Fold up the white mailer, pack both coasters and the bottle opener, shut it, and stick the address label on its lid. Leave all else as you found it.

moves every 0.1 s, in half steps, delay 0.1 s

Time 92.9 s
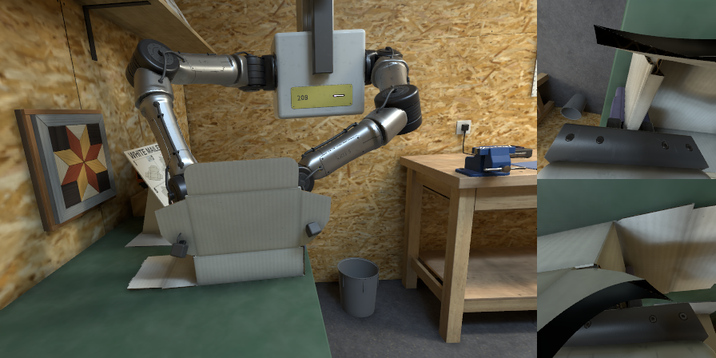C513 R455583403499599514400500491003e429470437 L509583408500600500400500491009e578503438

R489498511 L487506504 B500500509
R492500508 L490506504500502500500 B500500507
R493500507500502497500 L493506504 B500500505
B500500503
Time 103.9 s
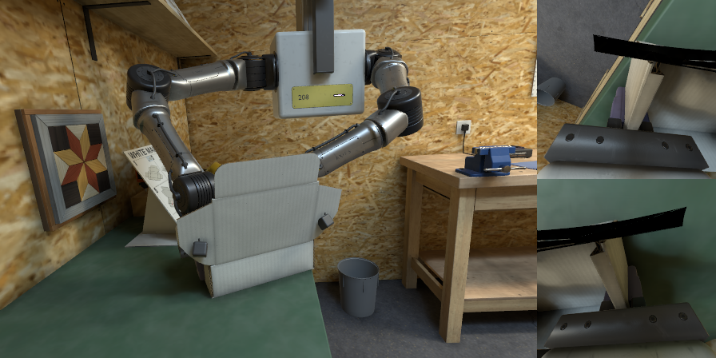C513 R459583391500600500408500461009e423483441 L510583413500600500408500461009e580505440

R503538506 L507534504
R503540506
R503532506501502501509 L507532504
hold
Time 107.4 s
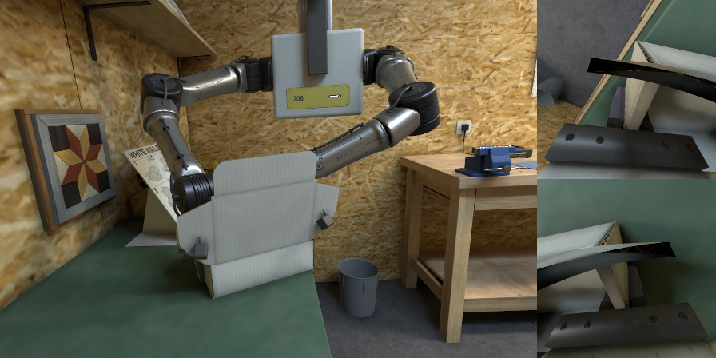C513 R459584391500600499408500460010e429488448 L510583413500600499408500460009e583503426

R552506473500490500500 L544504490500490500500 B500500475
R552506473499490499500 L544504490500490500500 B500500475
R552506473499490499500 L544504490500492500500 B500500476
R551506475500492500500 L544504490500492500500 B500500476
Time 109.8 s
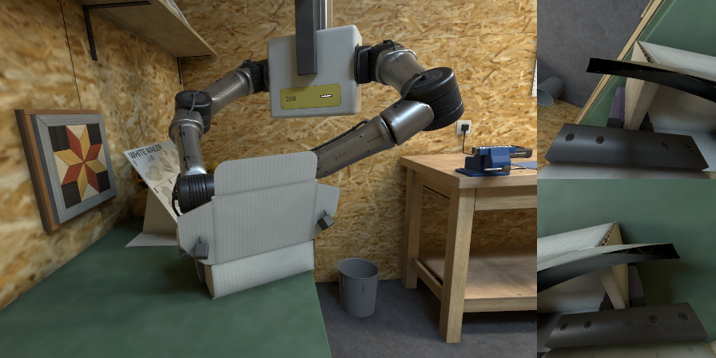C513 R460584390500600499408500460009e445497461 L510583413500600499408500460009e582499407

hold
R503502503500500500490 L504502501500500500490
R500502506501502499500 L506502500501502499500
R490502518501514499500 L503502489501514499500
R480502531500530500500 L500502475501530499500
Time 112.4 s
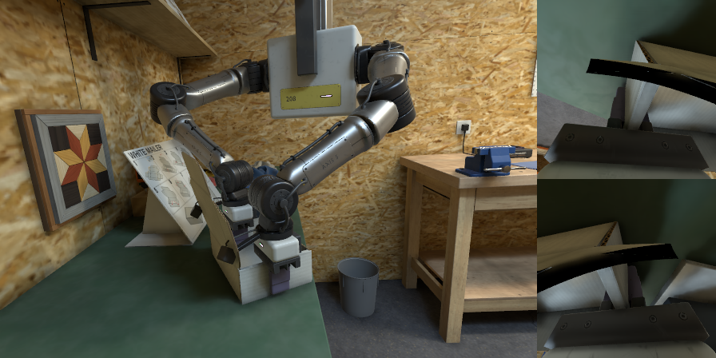C513 R474584427500600500458500591009e424490471 L497583377500600500458500591009e561500413

R507502504
R504498501500500500500 L504500501500500500500
R501472501 L501480501
R500440500 L500456500
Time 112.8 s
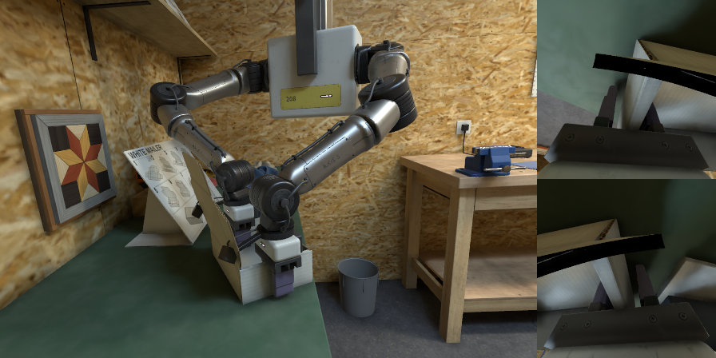C513 R475583428500600500458500591030e424490471 L498583377500600500458500591030e561500412

R499406496e479440504 L497426497
R496386496e477426506 L499410501
R490378493e475420511 L500408520
R483380492e476424516 L501420544e534440477
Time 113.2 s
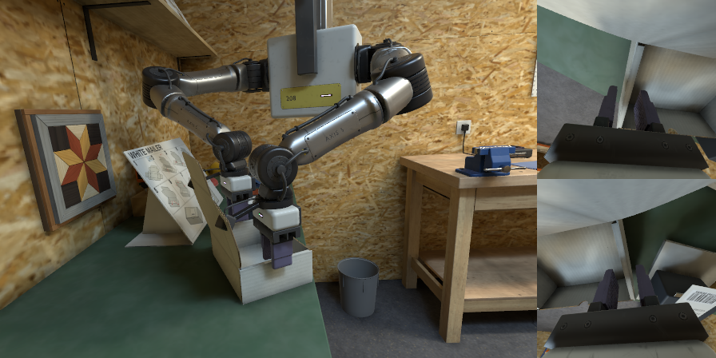C513 R474562427500600500458500591030e420478473 L498567377500600500458500591030e566490408

R477380489e477428520 L504444569e531450483
R473380484e480430523 L504464589e525464489
R472382483e482436524 L504478600
R469384483e486436525 L506478602
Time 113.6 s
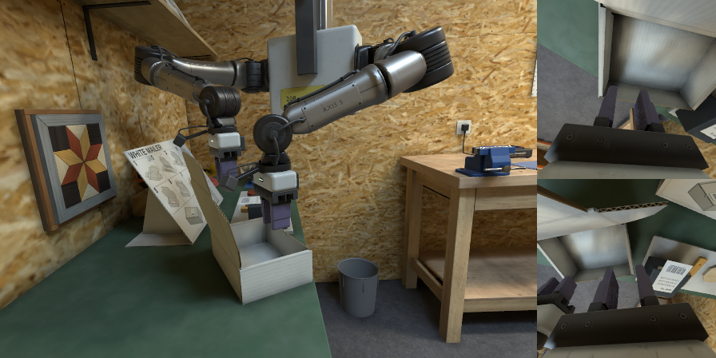C513 R470539425500600500458500591030e415462477 L498556390500600500458500591030e573480404

R458392475 L504478600
R445406467 L504482595
R439436465 L503482579
R442472467 L501488558
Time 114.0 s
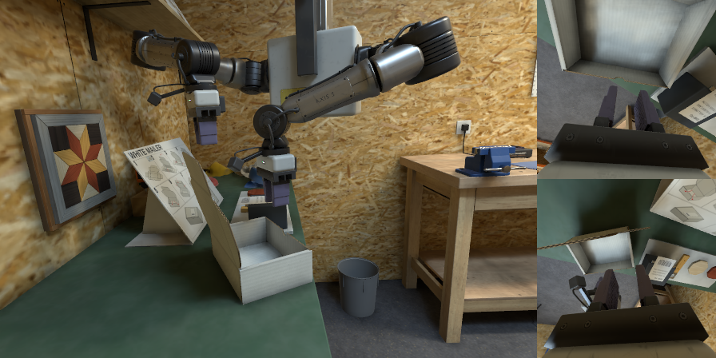C513 R459514418500600500458500591030e412451482 L499551414500600500458500591030e575476403

R465492479 L501494533
L501498513
R499502499
R500502500
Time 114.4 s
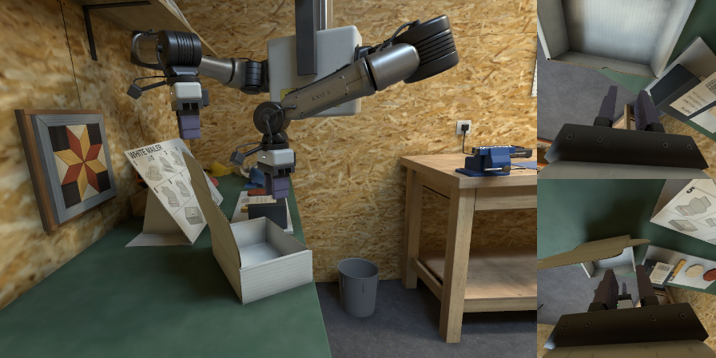C513 R453512415500600500458500591030e411451483 L500549420500600500458500591030e575475403

hold
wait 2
L497500500
hold
hold
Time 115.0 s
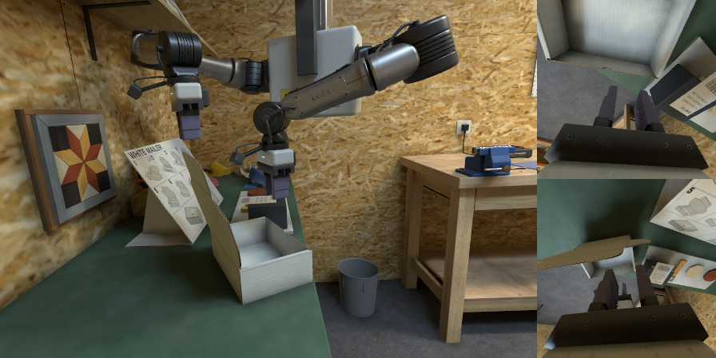C513 R453512415500600500458500591030e411451483 L499549420500600500458500591030e575475403

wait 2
B500501495
B499503486
B498505475
B497507465
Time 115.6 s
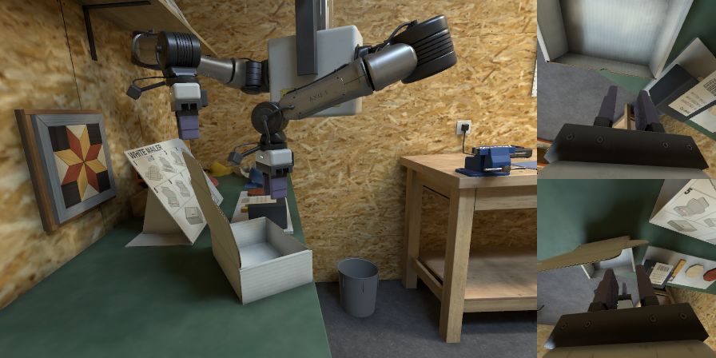C513 R451512416500600500460500592030e411451486 L498549420500600500460500592030e573476403

B496508456
B495510448
B494512440
B493513434
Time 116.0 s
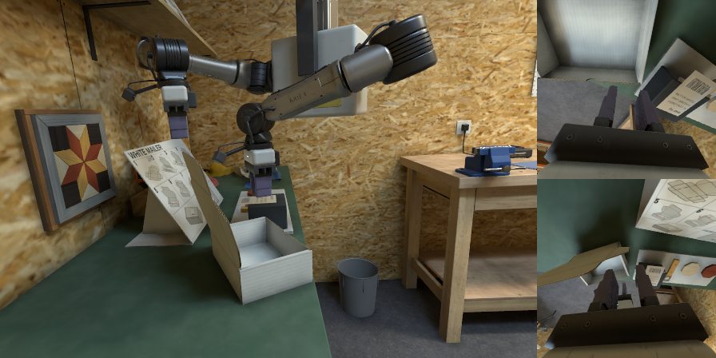C513 R442512429500600500472500596030e410451502 L488549427500600500472500596030e561476400

B491513428
B490514424
B489515421
B487514419
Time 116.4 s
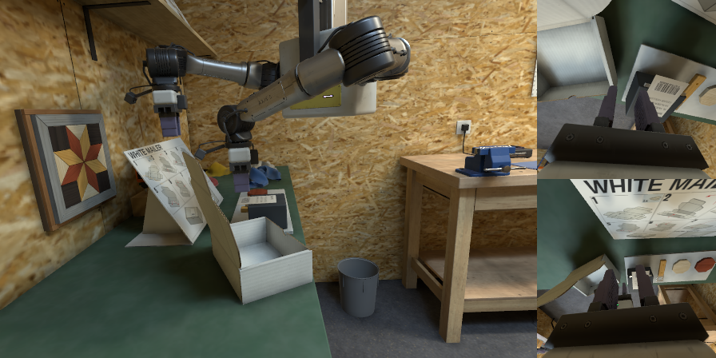C513 R430512453500600500492500600030e415451531 L475550441500600500492500600030e540476399

B486513418
L500502503 B486512419
B486511422
B486510426
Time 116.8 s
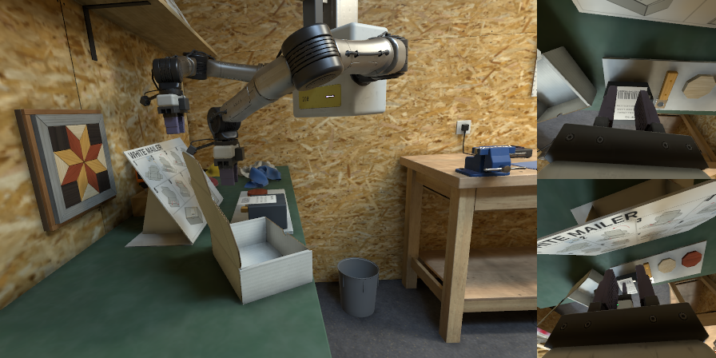C513 R424512480500600500514500599030e428451564 L466550459500600500514500599030e518476406

B486508431
B487506437
B489505444
B491504452
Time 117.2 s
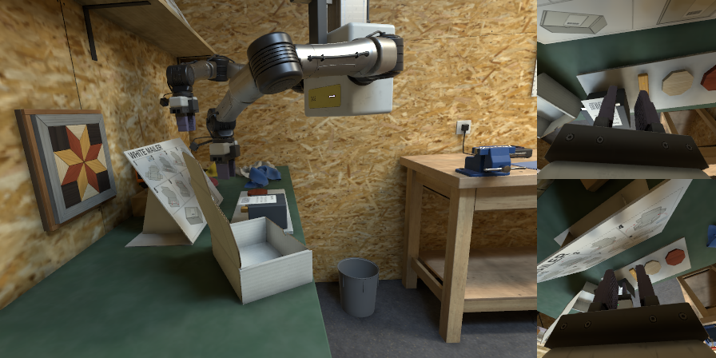C513 R425512510500600500535500594030e446451591 L461550481500600500535500594030e500476417

B492503461
B494502470
B496501480
B498500490
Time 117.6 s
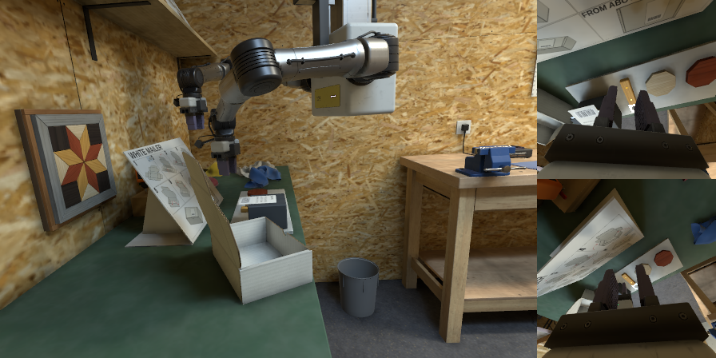C513 R428512531500600500548500588030e459451605 L460550496500600500548500588030e491476426

hold
hold
L510508507500512500540
L520518517500526500540
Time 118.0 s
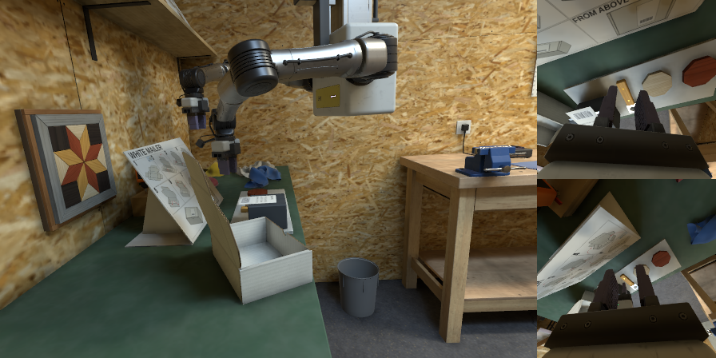C513 R429512533500600500550500587030e460451607 L460550498500600500550500587030e490476428

L530528524500540500540
L535532527500548500540
L538534530500552500540
L540536531500552500540e492514525
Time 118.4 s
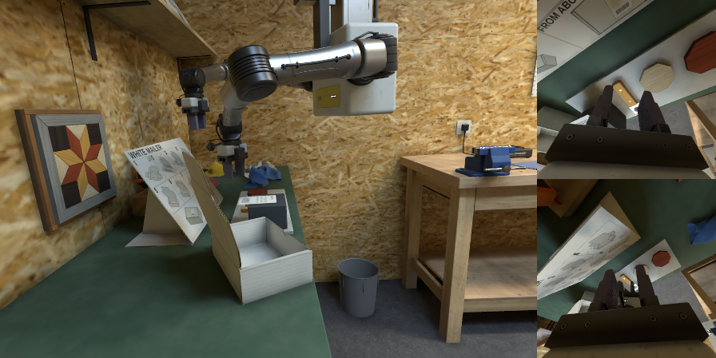C513 R429512533500600500550500587030e460451607 L465555503500600500571500571045e489479430

L540536531500554500540e490512530
L538534530500554500500
L540534531500552500500
L538534530500550500500
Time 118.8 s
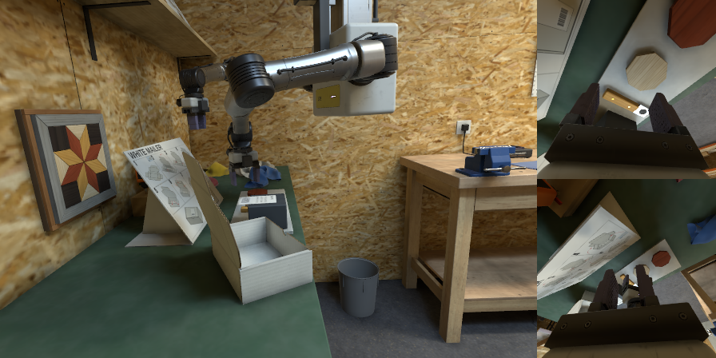C513 R429512533500600500550500587030e460451607 L474563509500600500593500537081e487482436

L531528525500542500500
L524520518500532500500
L513512510500518500500
hold
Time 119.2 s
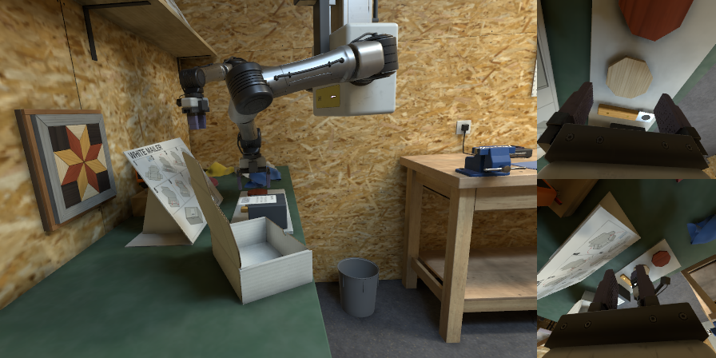C513 R429512533500600500550500587030e460451607 L480569515500600500600500506094e486486442

hold
hold
L501524496500502500500
L501548493500506500500e504524504
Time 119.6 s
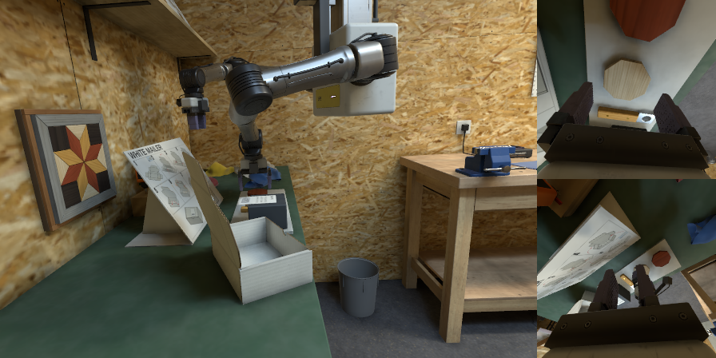C513 R429512533500600500550500587030e460451607 L481570515500600500600500504094e486486442

L503558494500506500500e506532508
L501550499e506530508
L500530500
L500510500
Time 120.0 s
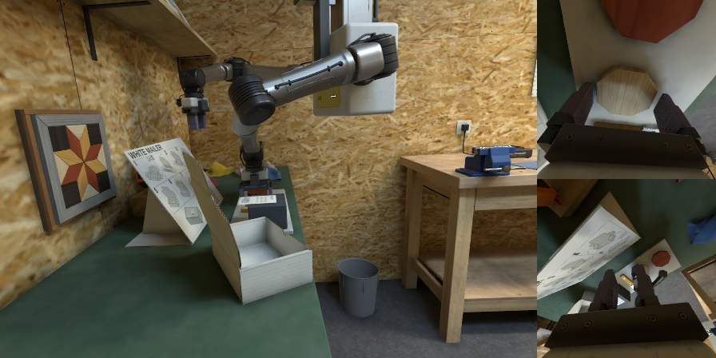C513 R429512533500600500550500587030e460451607 L481581514500600500600500500094e487492444

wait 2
L500500500500500500460
L500500500500500500460
L500500500500500500460
hold
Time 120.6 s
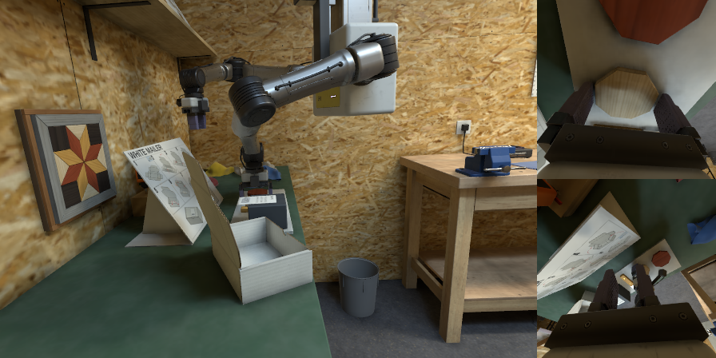C513 R429512533500600500550500587030e460451607 L481581514500600500600500500091e487493444

L500500500500500500460
L500500500500500500490
L500486500500500500490
L500464500500500500490
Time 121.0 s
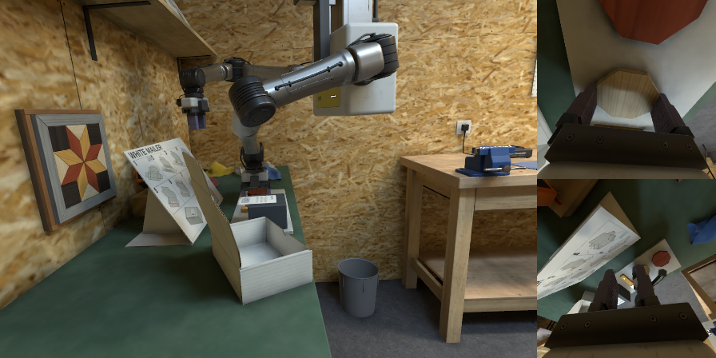C513 R429512533500600500550500587030e460451607 L481581514500600500600500500082e487493444

L499446499
L499442499
L500454500
hold
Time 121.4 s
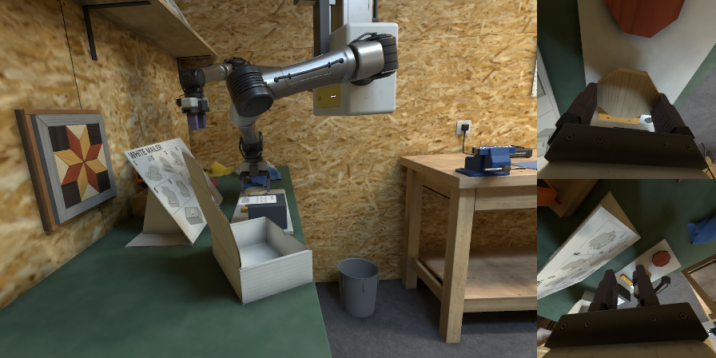C513 R429512533500600500550500587030e460451607 L481570514500600500600500500082e486487442

L500496500
hold
hold
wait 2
L501486473500496500500
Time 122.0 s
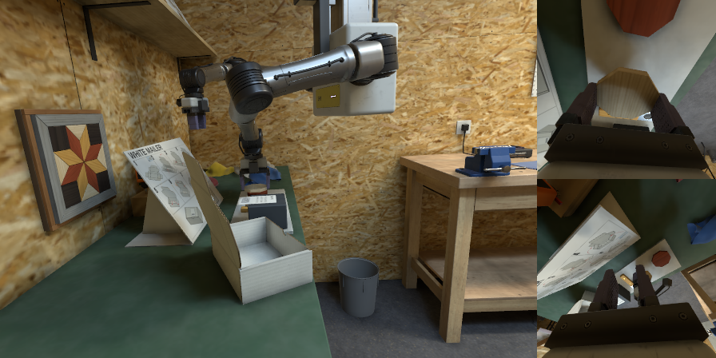C513 R429512533500600500550500587030e460451607 L481569514500600500600500500082e486485441

L499468442500492500500e513464442
L499452411500490500500e523446418
L499444397500488500500
L500442390500488500500
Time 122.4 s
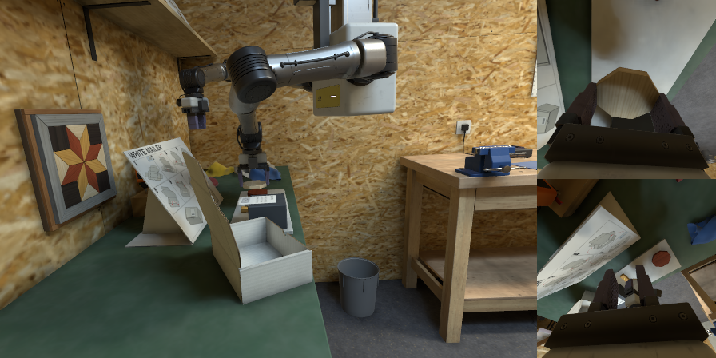C513 R429512533500600500550500587030e460451607 L481561500500600500600500506082e489479431

L499440388499488499500
L500442387499486499500
L500448387500486500500e576452407
L500464381500486500500e582464415
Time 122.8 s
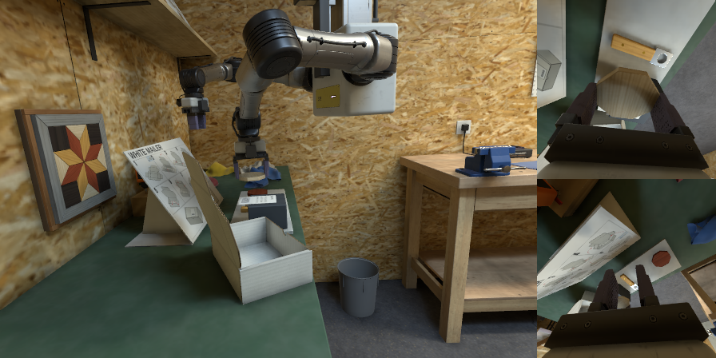C513 R429512533500600500550500587030e460451607 L481550479500600500599500515082e501468409

L499482377499486499500e586478422
L499504377499484499500e585498432
L499522380500484500500e581510442
L499538380500486500500e574514452
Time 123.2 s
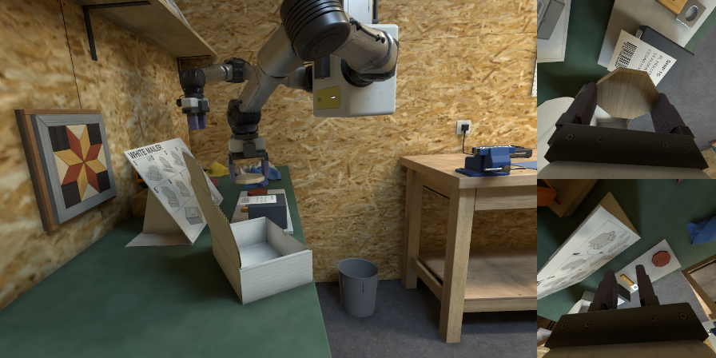C513 R429512533500600500550500587030e461451607 L481546450500600500596500527082e520463391

L497546381500486500500e572532456
L499546383499486501500e568538466
L501544385499486501500
L500538401499488501500
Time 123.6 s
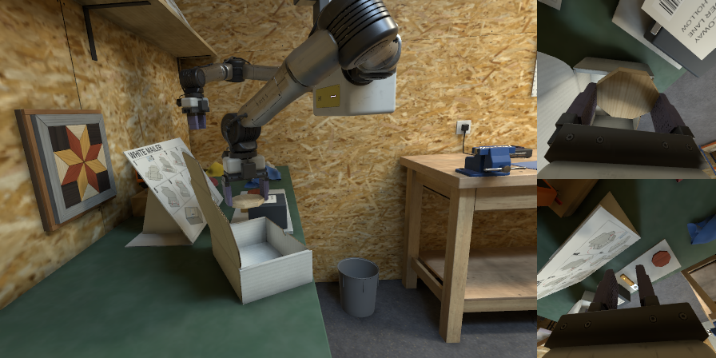C513 R429512533500600500550500587030e460451607 L481556425500600500593500537082e536468382

L499528425500490500500
L499516459
hold
hold
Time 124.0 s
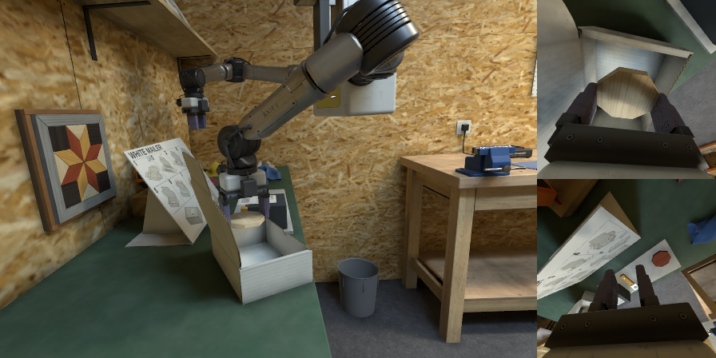C513 R429512533500600500550500587030e460451607 L481561411500600501591500542082e543472379

hold
hold
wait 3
L497526503
L497552503
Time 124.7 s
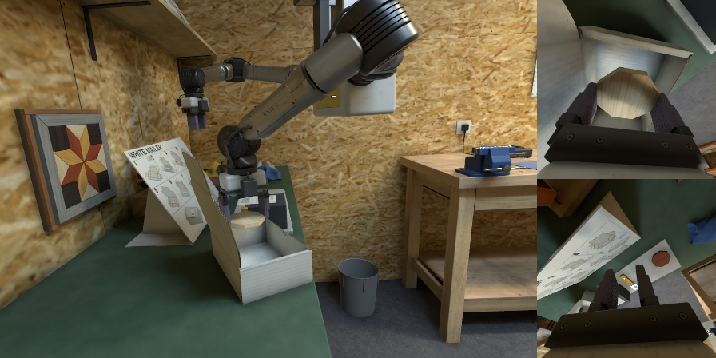C513 R429512533500600500550500587030e460451607 L481561411500600501591500542082e543472379

L499570504
L500572500499500501500
L501566499e473530516
L500556500e479520513
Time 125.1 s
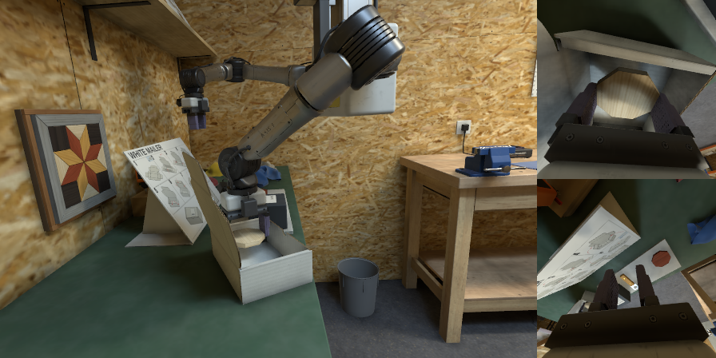C513 R429512533500600500550500587030e460451607 L480574412500600500591500542082e538478382

L499542499
L500530500
L500514500
hold
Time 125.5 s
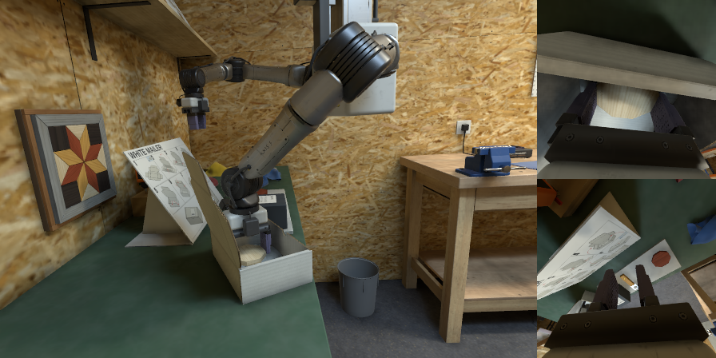C513 R429512533500600500550500587030e460451607 L480583412500600500591500542082e534482384

hold
L500506500500500500512
hold
hold
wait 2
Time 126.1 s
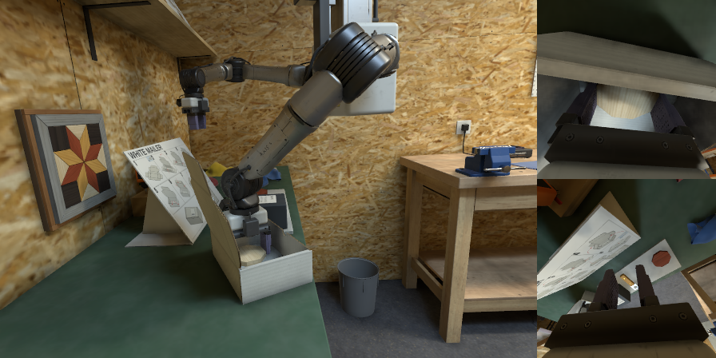C513 R429512533500600500550500587030e460451607 L480584412500600500591500542085e534482384

hold
L500494500
L500470500
L500440500
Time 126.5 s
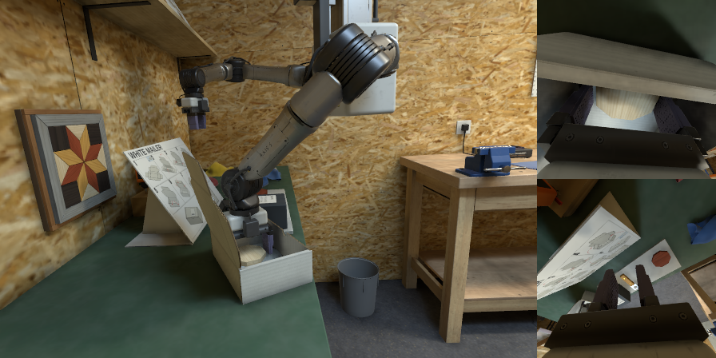C513 R429512533500600500550500587030e460451607 L480583412500600500591500542094e534483384

L500410500
L500396508500504500500e528450483
L499408544500512500500e506456494
L499434581499520499500e479470507
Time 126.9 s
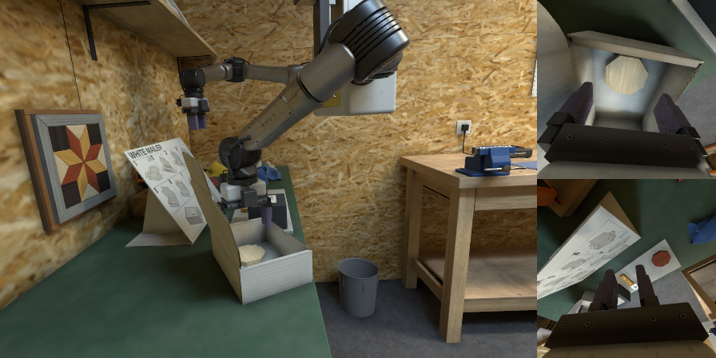C513 R429512533500600500550500587030e460451607 L480564413499600500592501540094e540474380

L499460609499528499500e456488518
L500476619501532499500e441494528
L501484620501532499500e429494537
L500482619500530500500e425494544
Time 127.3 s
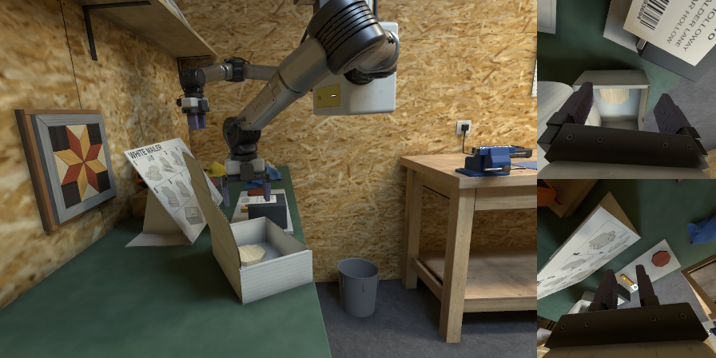C513 R429512533500600500550500587030e460450607 L480556436500600500598500520094e532470384

L500482619500530500500e424500551
L501482620501532499500e422500558
L503490619501532499500e419504569
L501494620500530500500e419506578
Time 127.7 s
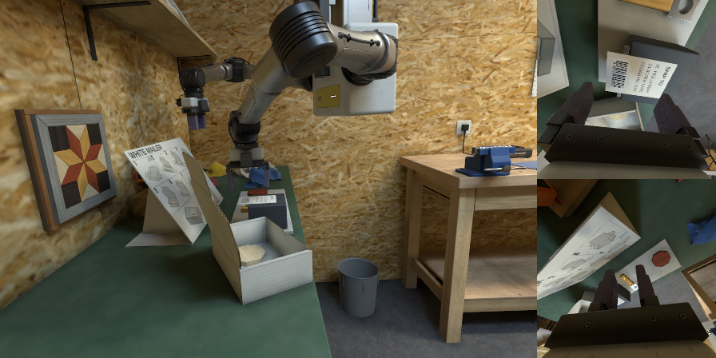C513 R429512533500600500550500587030e460451607 L480552462500600499600500497094e515470395

L501502620500530500500e421512588
L500510619501532501500e428518592
L501522617503532500500e435524596
L500528616501530499500
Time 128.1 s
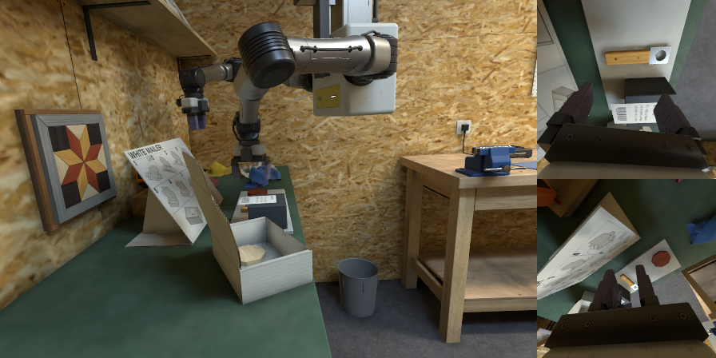C513 R429512533500600500550500587030e460451607 L480553484500600499597500477094e498472413

L500534616500530500500
L501534615500530500500
L501534615501530501500
L501534615501530501500e475534610
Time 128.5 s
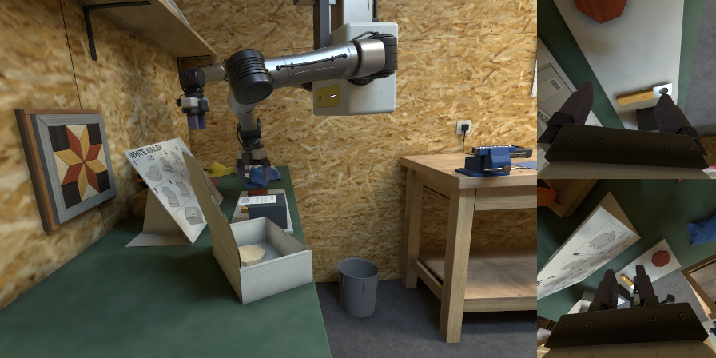C513 R429512533500600500550500587030e460451607 L481561513501600499588499453094e487479436

L500534613500530500500e482530615
L500534610500528500500e490528612
L501526595501524501500e499528592
L501520572501518501500e503522568
